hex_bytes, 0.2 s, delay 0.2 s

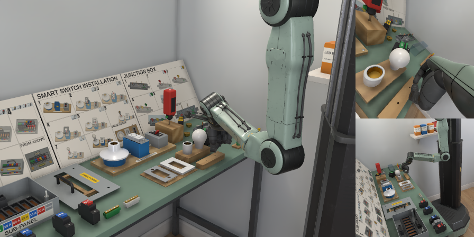R 164 673 1436, 0 100 1, 45 0 89, 0, tips 22 44 128, 25 66 130, 8 53 78, -13 50 70. Base. Camera 1518, 1 35 94, 100 -2 0

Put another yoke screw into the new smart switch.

9727826BF8087F6874FFF800800800800800800800800800800800800800800800
